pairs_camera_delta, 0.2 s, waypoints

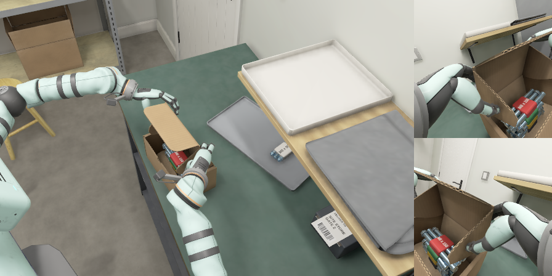R -30 54 1059, -19 1 98, 61 -78 13, 59, tips 13 4 105, 18 76 105, 3 75 105. L -125 -63 1157, 47 82 31, -88 45 15, 59, tips 13 -4 104, 18 -76 105, 3 -75 105. Base. Camera 1856, 1 -64 -77

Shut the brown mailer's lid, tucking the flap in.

R: position x=-11 y=+13 z=+5 rotation rx=+0.9 ry=+1.3 rz=-1.1 grip=+2 thumb thumb_x=+2 thumb_y=-2 thumb_z=+0 index index_x=+0 index_y=-1 index_z=+0 middle middle_x=+0 middle_y=+0 middle_z=+0 | L: position x=-11 y=+13 z=+6 rotation rx=+1.2 ry=+1.3 rz=-1.1 grip=+1 thumb thumb_x=+2 thumb_y=+1 thumb_z=+0 index index_x=+0 index_y=+1 index_z=+0 middle middle_x=+0 middle_y=+0 middle_z=+0 | base forward=+0 left=+0 turn_left=+0.0
